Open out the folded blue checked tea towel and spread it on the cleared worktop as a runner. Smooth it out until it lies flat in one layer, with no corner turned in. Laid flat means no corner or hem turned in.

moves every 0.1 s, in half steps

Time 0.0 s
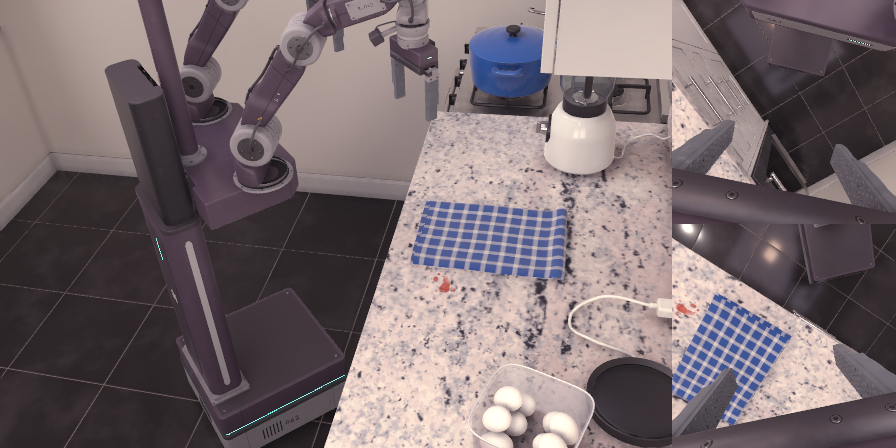C538 R521712616500600500451500587110e464670626 L473707697500600500451500587110e419671708

R496498501500500500497 L498498500500500500493
R497514494495492497500 L511510492499506496500
R496538482489478493493 L534528481500514488486
R494556473485468492500 L551538473502520484500
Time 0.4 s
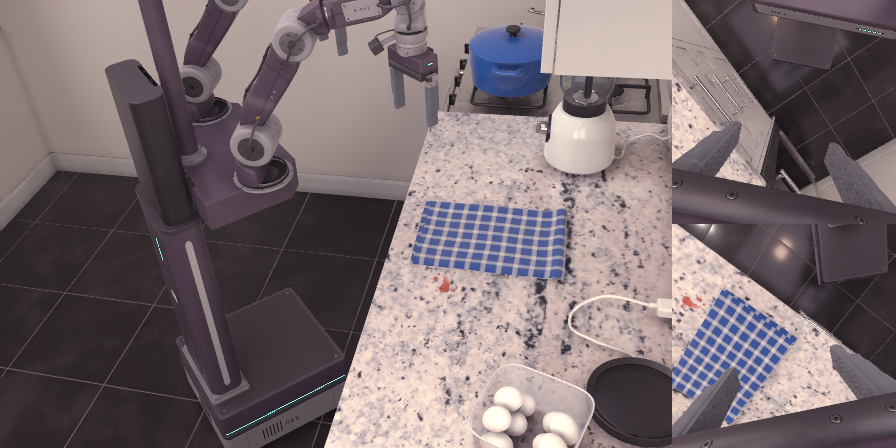C538 R521718613503600495442505582103e460668627 L478711694505600500457502590096e419671707

R494562469483466494496 L558542468501522482493
R497564464483466496500 L562546465501524480500
R499566464483466496496 L565546463501526478492
R499568462482466499500 L567546462501526476500
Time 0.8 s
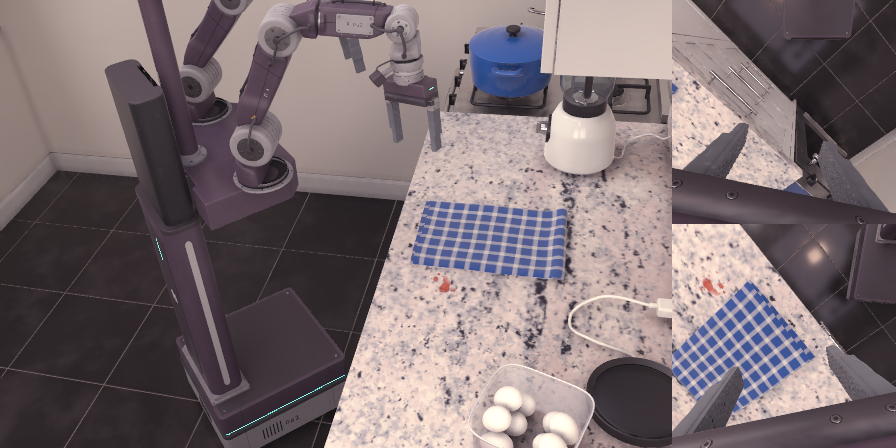C538 R521732606508599485424516564095e453665628 L491721687518598500474505596081e420672704

R498570460480468501496 L569548462501526476492
R498572458478468503500 L571550462501528476500
R500576456478468503496 L575552457501530476491
R502578453478470505500 L576554455502530473500
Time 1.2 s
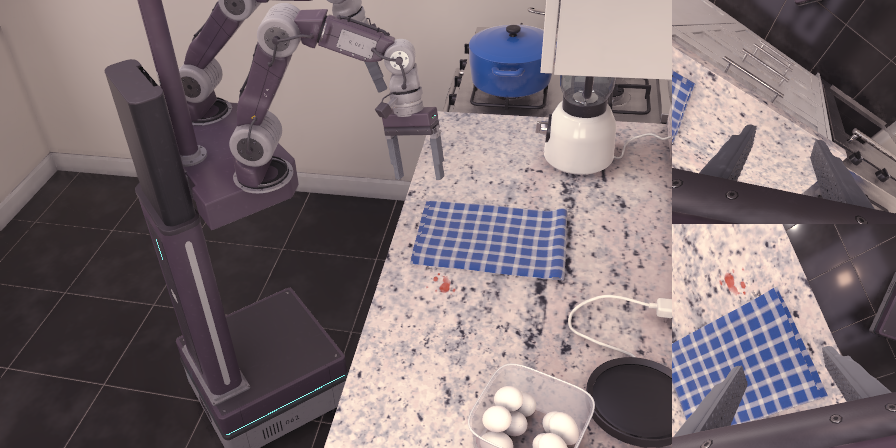C538 R521748596510596473411521541087e453665628 L507732678533594495495507600064e423675702

R501578451477472509496 L578554455502530473492
R501574451478474513500 L576554455500530474500
R503572451478478517497 L575550455501528476492
R505568451477480523500 L569548458501528476500
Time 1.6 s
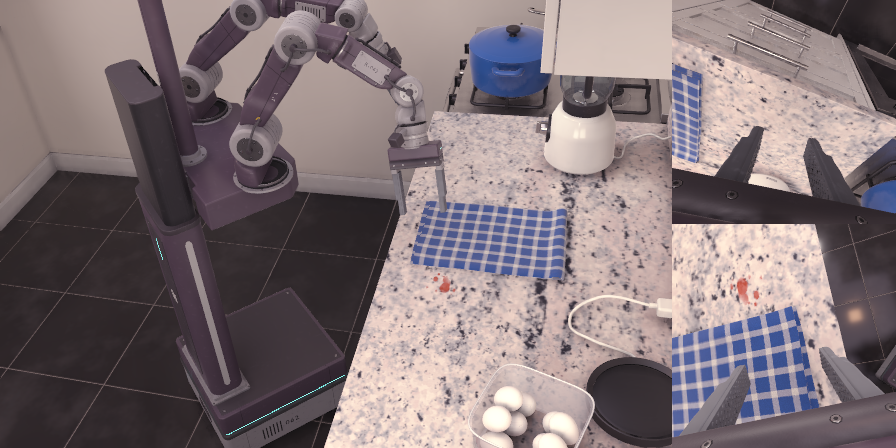C538 R522764586506591460404516521080e462669626 L523743669547588489516504599048e430681698

R505566451477482525500 L567546458501526476496
R504556455479486523500 L558540466499524478500
R503544463483490521500 L546532471499520482500
R501526476488494514500 L530520482500512488500
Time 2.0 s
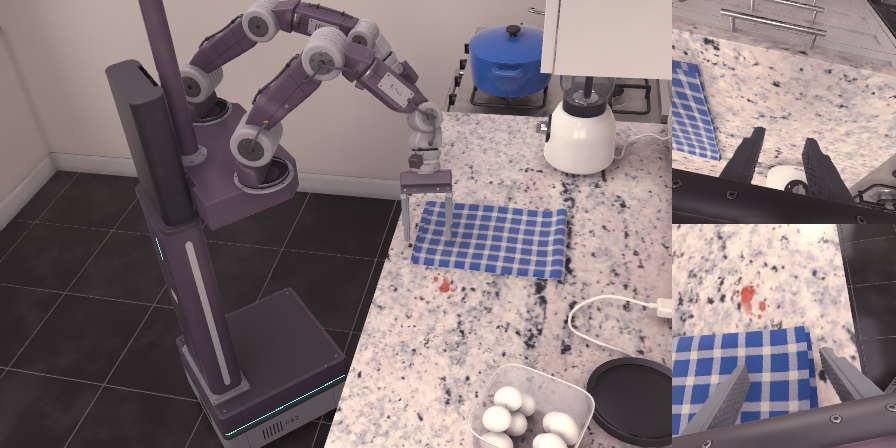C538 R523776577495586449401501510080e475678623 L534752662555581481532500595044e436688696

R498510488495498505497
R497498496498500500497
R496496501500500498497
hold
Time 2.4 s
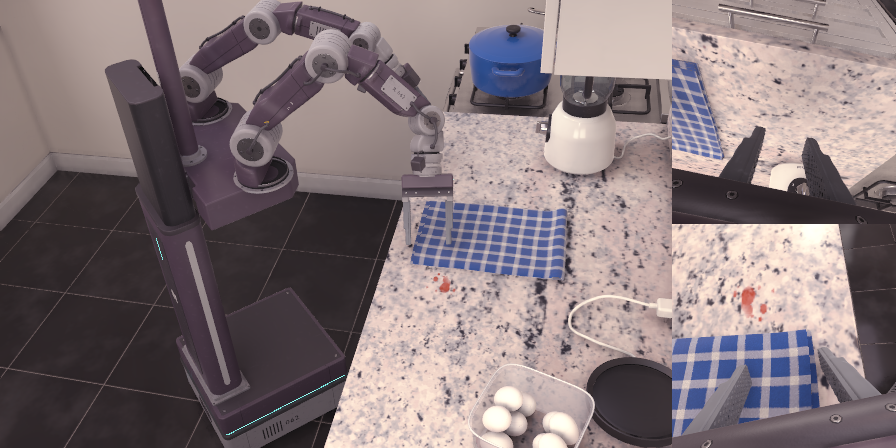C538 R523776577495585448400500510077e477680623 L535752662556580481532500595044e437689696

R498498500500500500500
hold
hold
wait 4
R496496503 L496496501
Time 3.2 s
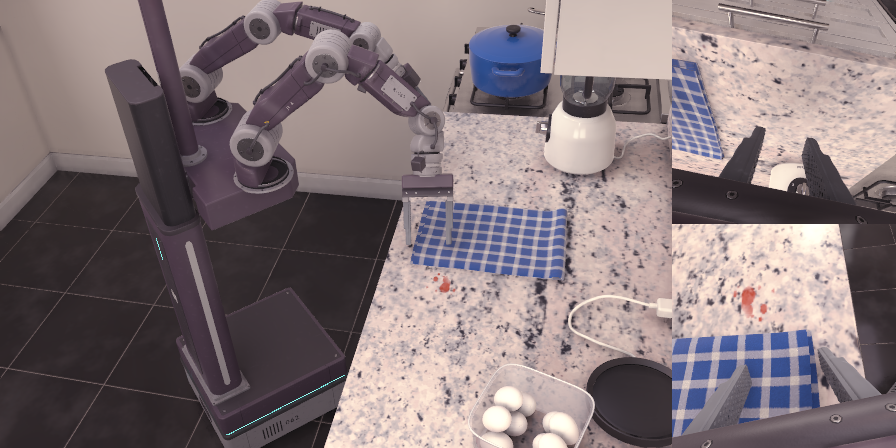C538 R523776576495585448400500510077e477680623 L535752662556580481532500595044e437689696

hold
hold
L496498503
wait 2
R498500500
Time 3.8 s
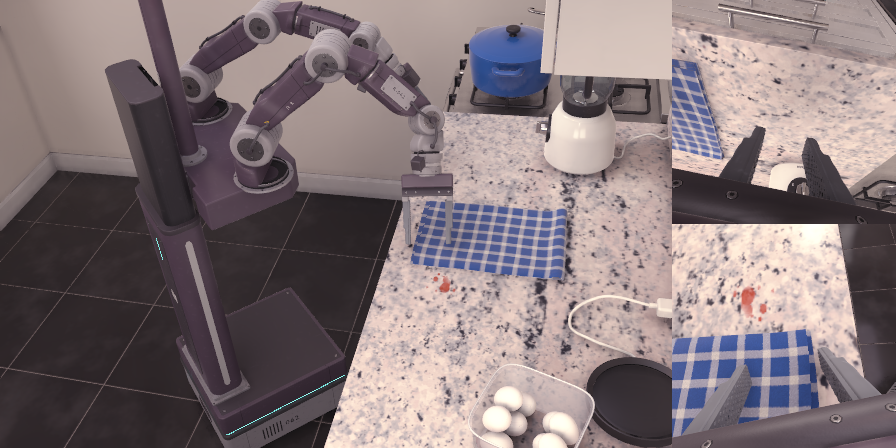C538 R523776577495585448400500510077e476680623 L535752662556580481532500595044e436689696

R500504498
R499506496
R498508498
R496508501
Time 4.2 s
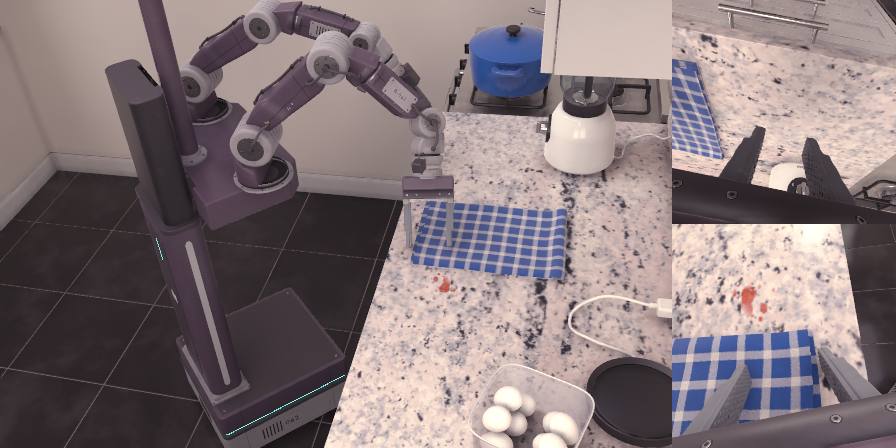C538 R523778576495585448400500510077e477681623 L535752662556580481532500595044e436689696

R496506503
R498506502
R498508500
R498508500
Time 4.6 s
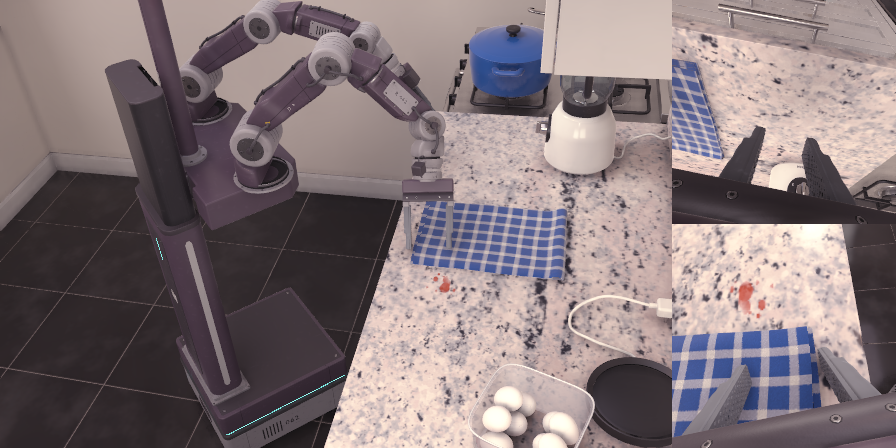C538 R523780576495585448400500510077e478681622 L535752662556580481532500595044e436689696

R498506500
R498498500
hold
hold
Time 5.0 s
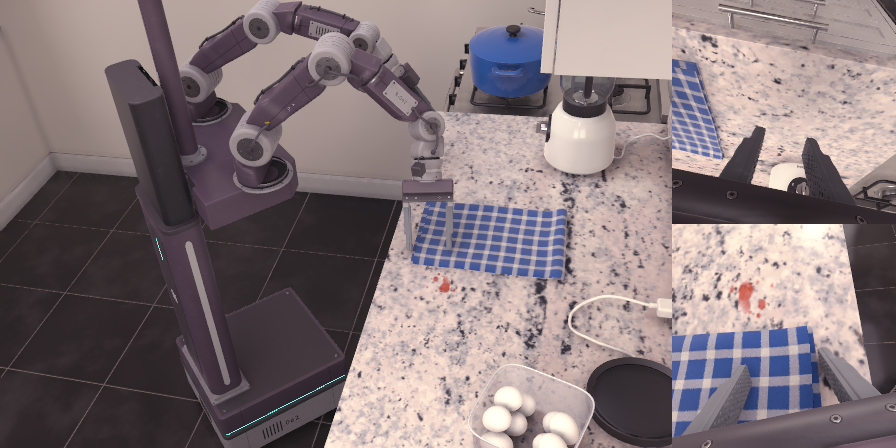C538 R523780576495585448400500510077e478682622 L535752662556580481532500595044e437689696

R496498501
hold
hold
R498500500498500500500
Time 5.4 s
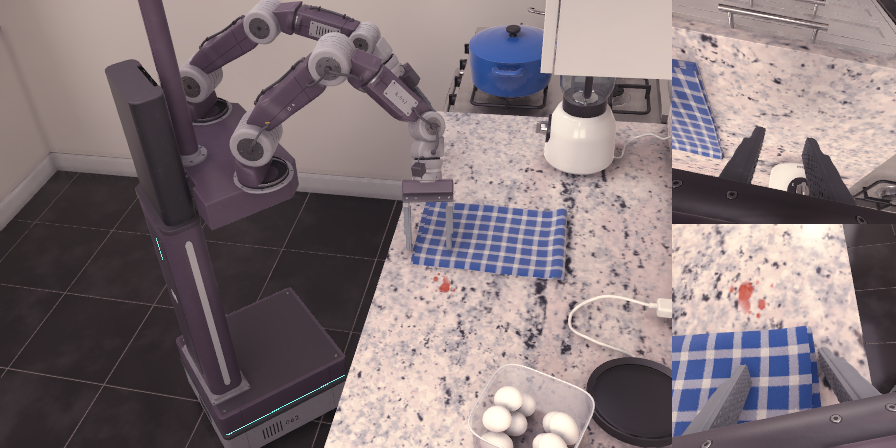C538 R523780576495585448400500510077e478681622 L535752662556580481532500595044e436689696

R498500500498502502489
R502500502
R508500499500500500477
R510500499
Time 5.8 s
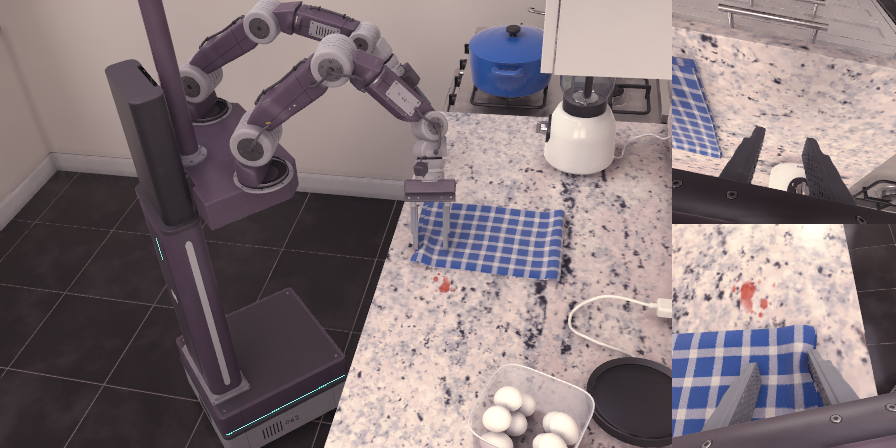C538 R525780576494585447401500510054e479683623 L535752662556580481532500595044e436689696

R512500498500500500490
R514500498500500500490
R514500498500500500490
R514498500500500500490
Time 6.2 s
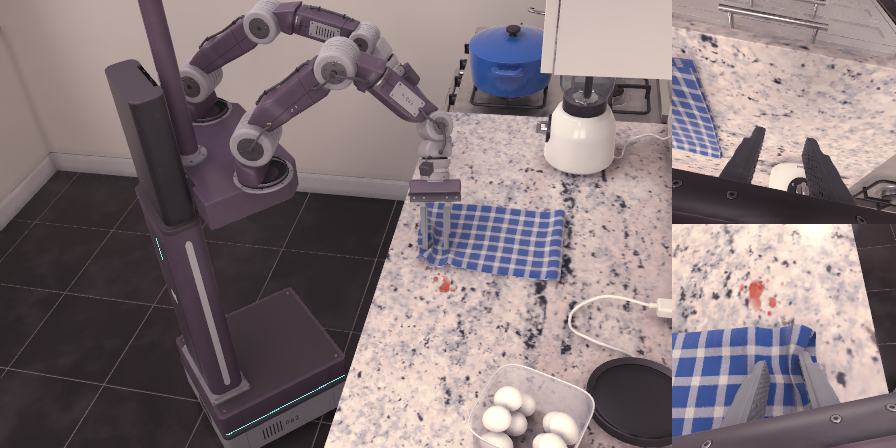C538 R527780576494584447401499510034e481684622 L535752662556580481532500595044e437689696

R514498500500500500490
R514498498500500500490
R514496498500500500490
R514496498500500498490
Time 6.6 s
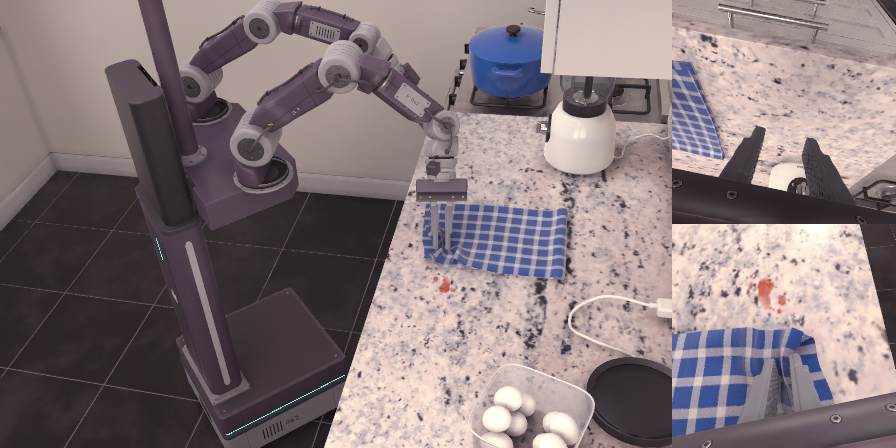C538 R531780575493584447401499510015e483687622 L535752662556580481532500595044e436689696

R514496500500500498493
R508494501500500500493
R502490500
R499478496
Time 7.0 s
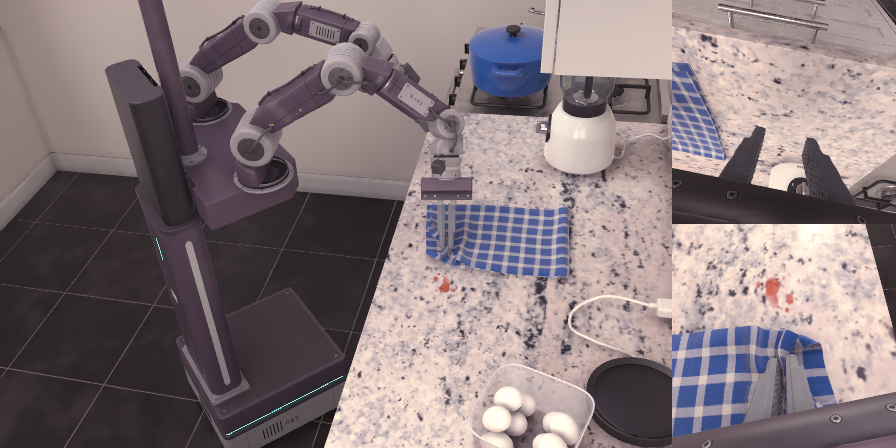C538 R533779575493584447401499511007e484688622 L535752662556580481532500595044e436689696

R503462494
R507444489
R506438487
R503456490
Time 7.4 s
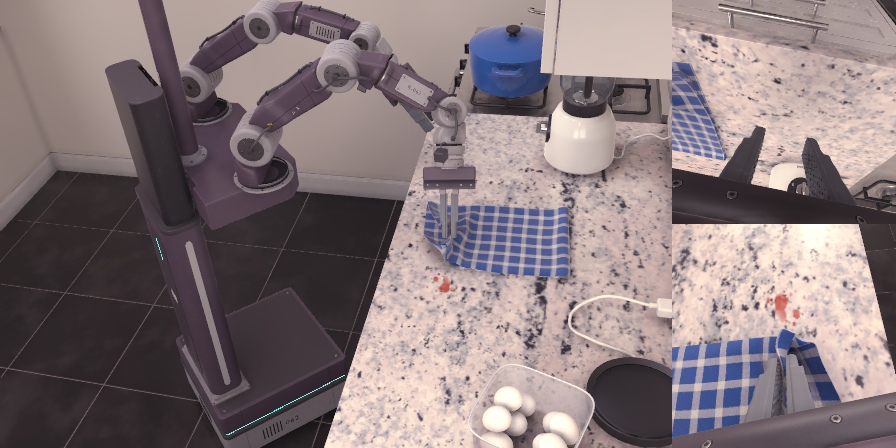C538 R535769573494584447401499510007e482685622 L535752662556580481532500595044e436689696

R499482496
hold
hold
hold
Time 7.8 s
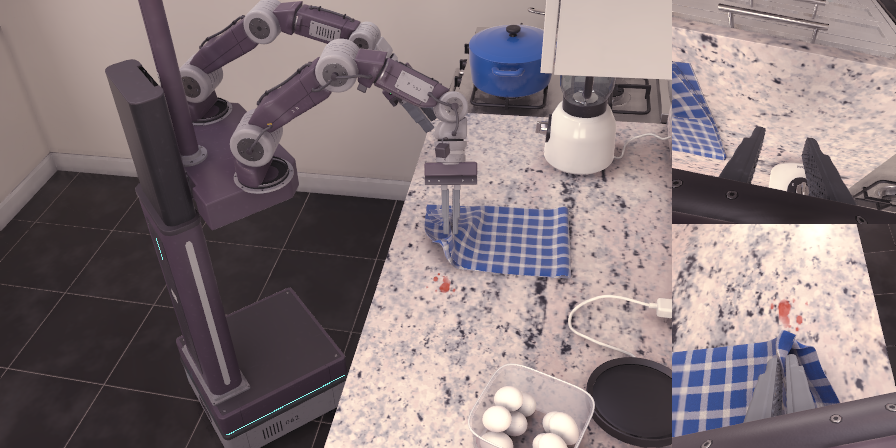C538 R535767573494584447401499511007e481685622 L535752662556580481532500595044e436689696

hold
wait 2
L489512465497506496500
L484526430495512493500
L482534414495514491500
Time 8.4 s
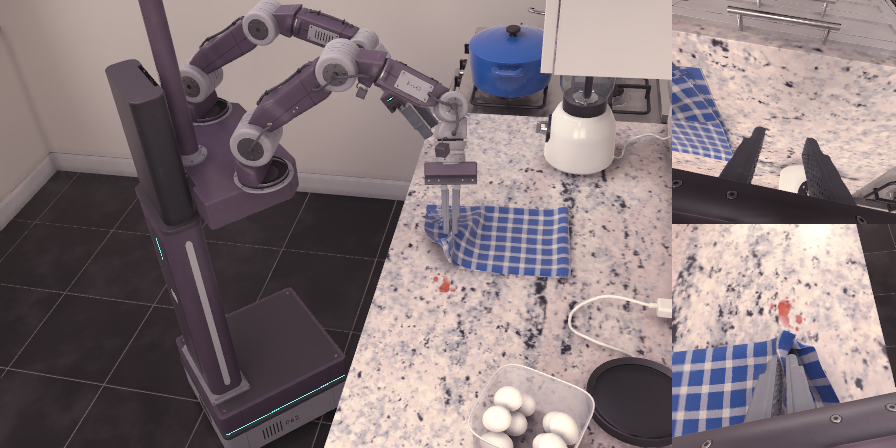C538 R535767573494584447401499511007e481685622 L534754655557579477536501593044e436689693

L484534415494514489500
L484536415494514489500
L486538417494514489500
L490540417495514491500
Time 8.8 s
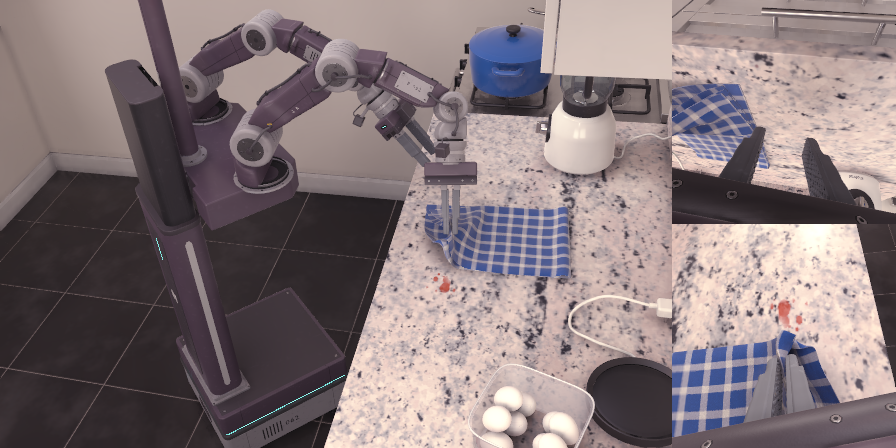C538 R535767573494584447401499511007e481685622 L531762637560573469545501589044e436693686

L493542418495514491500
L495542420495512491500
L497542424495512491500
L499534437495510493500
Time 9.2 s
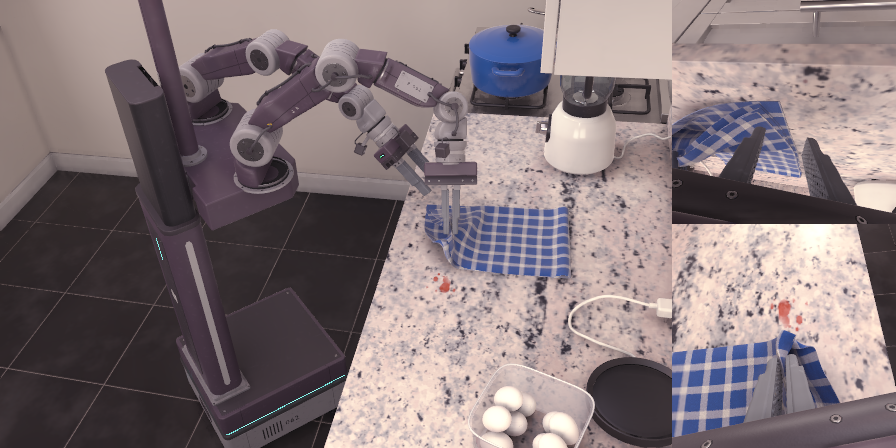C538 R535767573494584447401499511007e481685622 L531772620562569461553500585044e438703679

L500526456497508494500
L499512476497504496500
hold
hold
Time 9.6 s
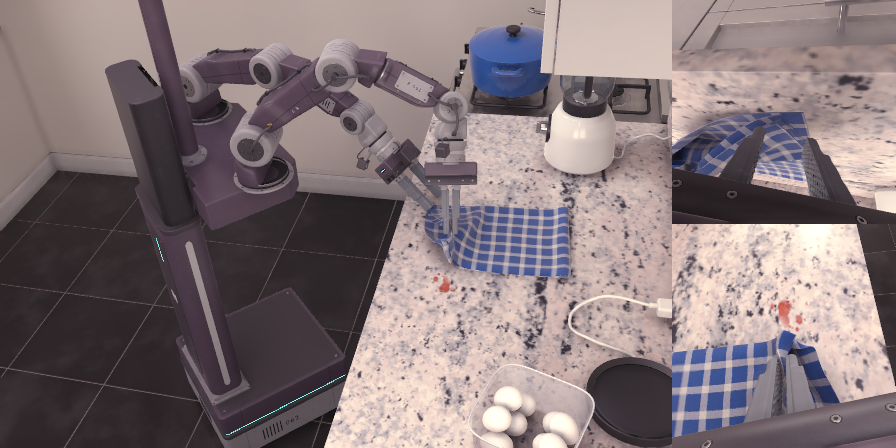C538 R535767573494584447401499511007e481685622 L531776613562567458556500583044e439709676

hold
L498498502
L498504502
L500514502
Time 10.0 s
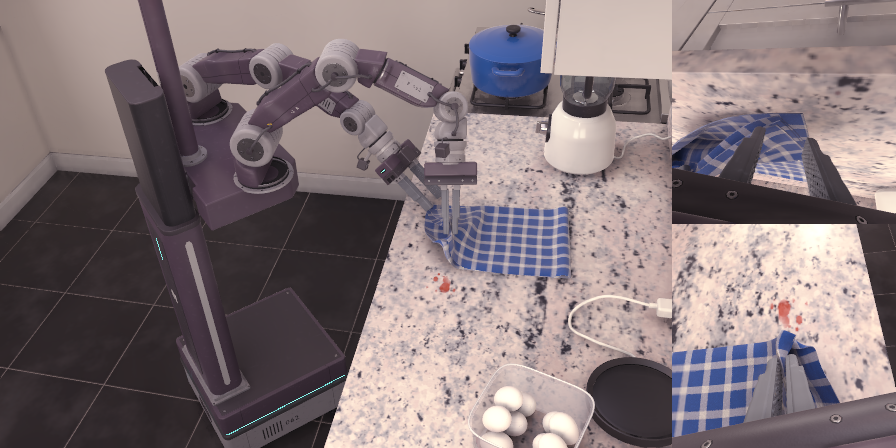C538 R535767573494584447401499511007e481685622 L531777614562567458556500583044e439709676

L503520504
L503520506
L501518506
L499516504
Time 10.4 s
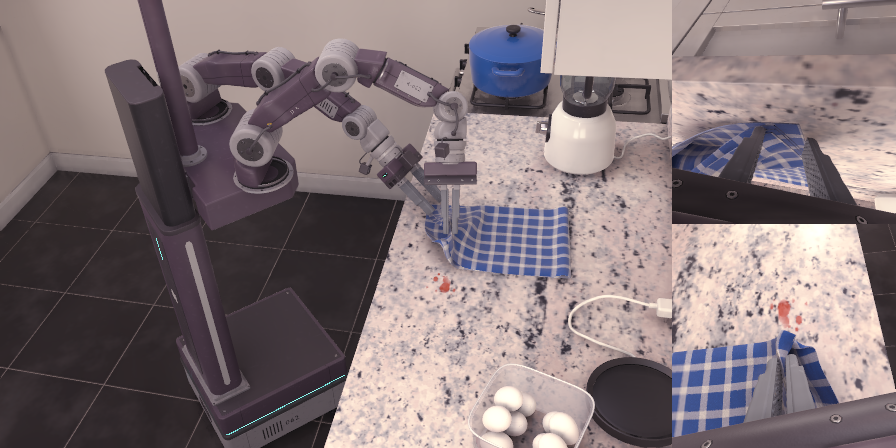C538 R535767573494584447401499511007e481685622 L532779614562566458556501583044e440712676

hold
hold
L499514504
L499512504
hold
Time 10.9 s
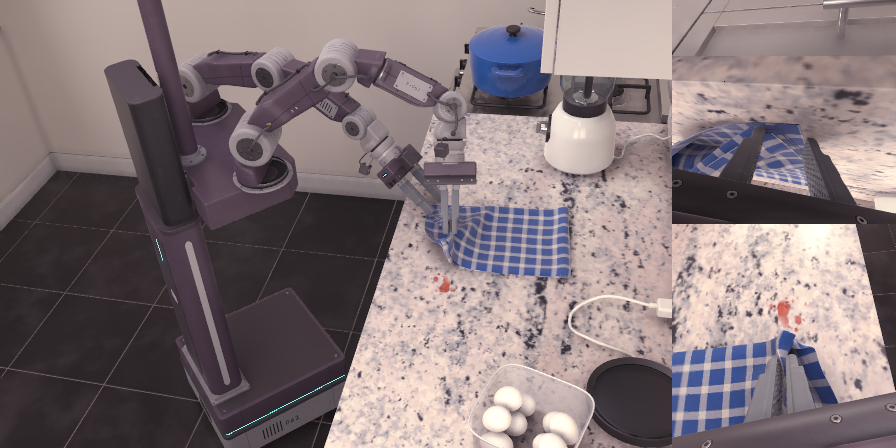C538 R535767573494584447401499511007e481685622 L532779614562565457556501583044e440712676

hold
R500496500502498500496
R500494498504498497497 L497510505
R503488494505500495500
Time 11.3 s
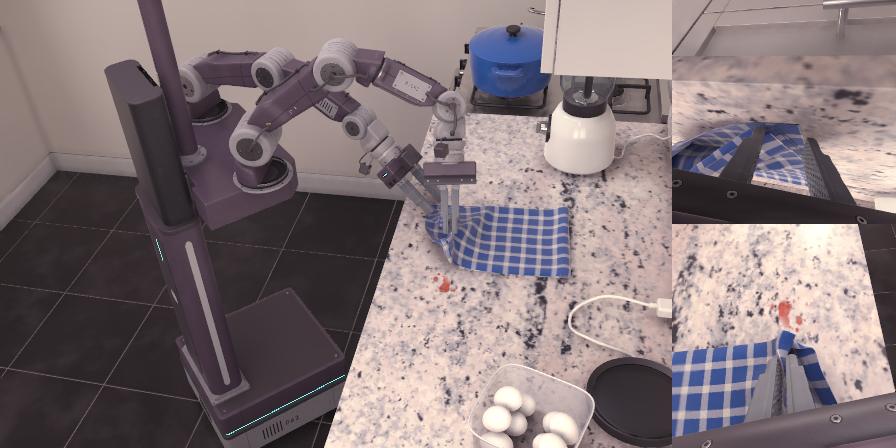C538 R535766572495585448400500510006e481684621 L532779614562566457556501583044e440712676

R505482491509500495500
R506476487513498494500
R506474483515498494500
R505472481515498492500
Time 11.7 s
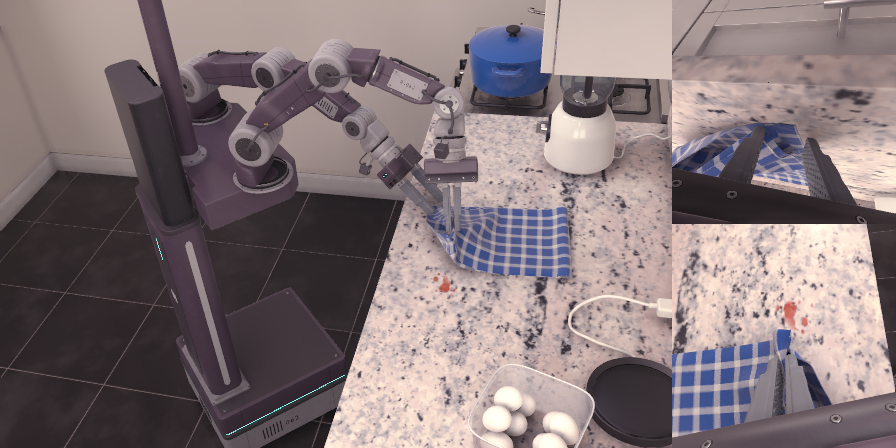C538 R536762570499590457400503509006e479683618 L532779614562565457556501583045e440712676

R507470479515498492500 L497510505
R509466479517496490500
R509464477517496490500
R507468481517498492500
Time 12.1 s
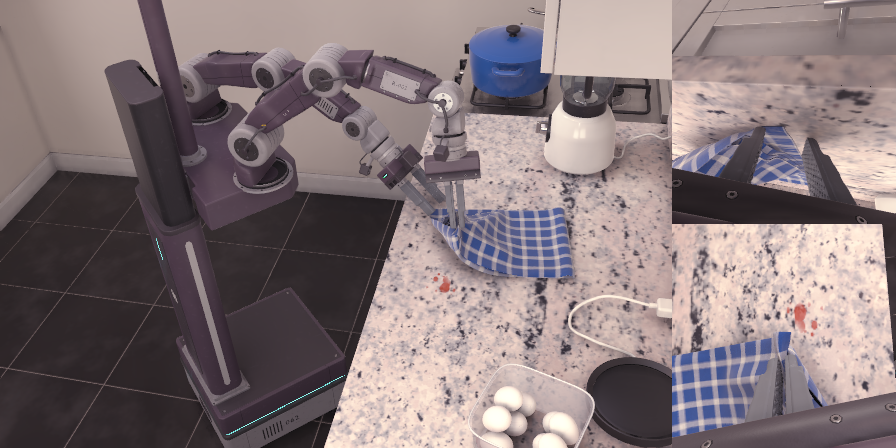C538 R538756565505595469401508508006e476683613 L532780614562565457556501583044e440713676

R507470481517498492500
R508470483517498492500
R506472483515498492500 L497510505
R503482492509498495500
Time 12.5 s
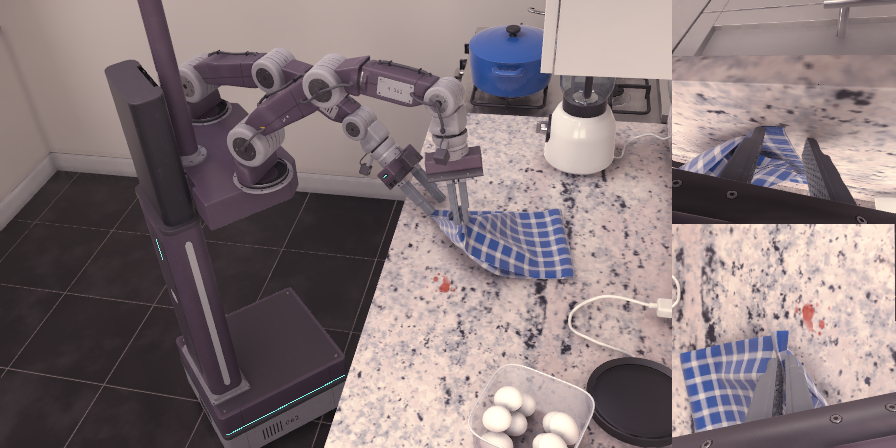C538 R540750561511597480401513508006e477686607 L532780614562565457556501583044e440713676

hold
R500496500500500498500
R500498500
hold
hold
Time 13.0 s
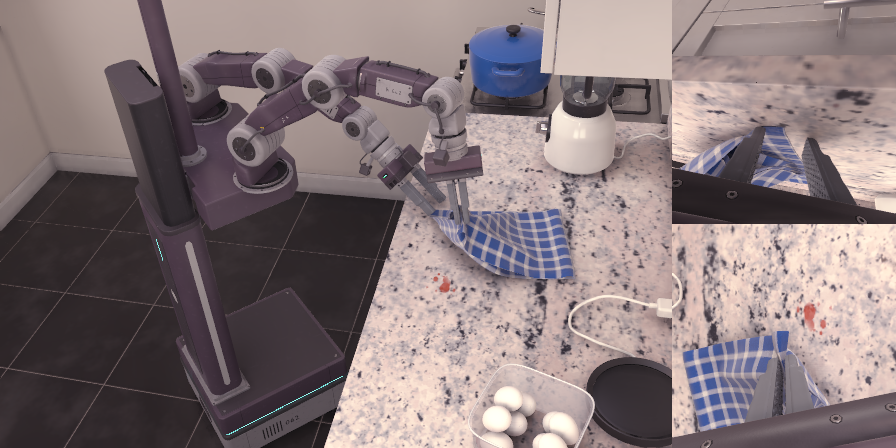C538 R540750561512597481401513508006e476686606 L532780614562565457556501583044e440713676

hold
hold
R493512495502500500500 L497506505
R489526491504500499500 L497500505
R484532488504500499500 L497492505
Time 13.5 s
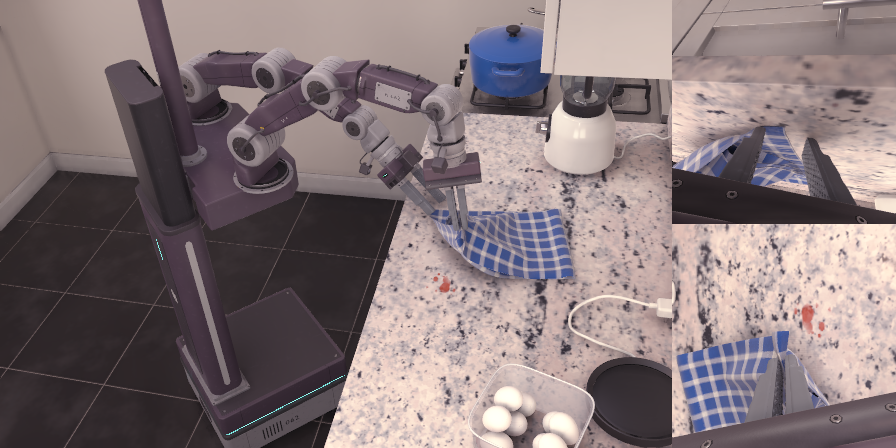C538 R539754560512598482401513508006e476686605 L532779614562566458556501583044e440713676

R484530490504500499500 L496484503
R484528490504500497500 L501484492500502498500
R482530490504500497500 L505492479499504496500
R482532488504500499500 L506498473499502494500
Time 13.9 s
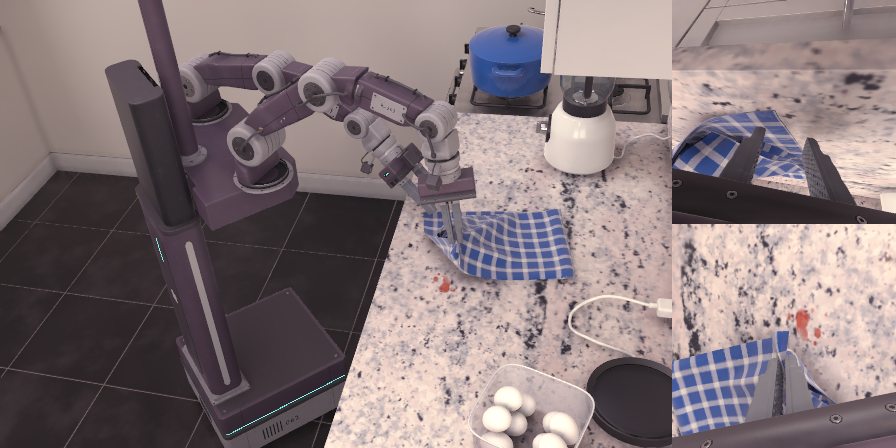C538 R536760557512598485401514509006e474686603 L533778611562565457557500582044e440714676

R484530488506500499500 L507500475499502494500
R491518493 L504500483
hold
R496498503
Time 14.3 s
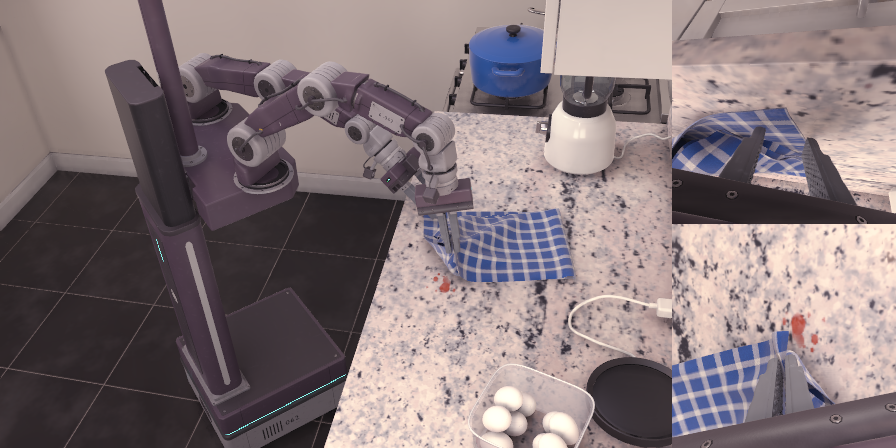C538 R534764556512598488401514509006e474687601 L535778608563564456558499582044e440719674

hold
hold
hold
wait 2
L487496480495504497500
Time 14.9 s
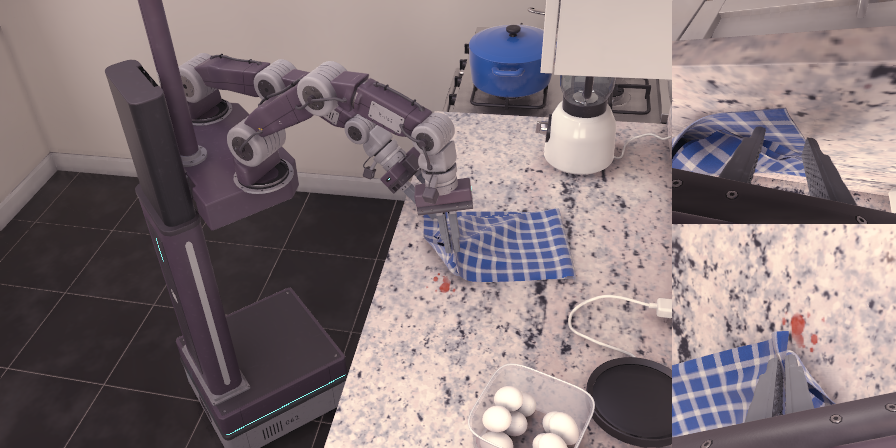C538 R534764556512598488401514509006e474687601 L534778608563564456558499582044e440719674

L480494460491506495500
L483496468
L492498489498502498500
hold
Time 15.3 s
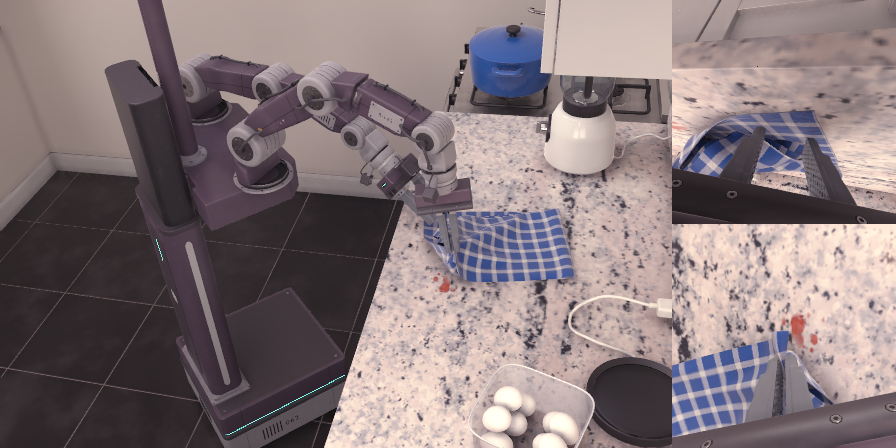C538 R534764556512598488401514509006e474687601 L532778602563561452560500580044e439720672

hold
hold
hold
L496498501
L496504501
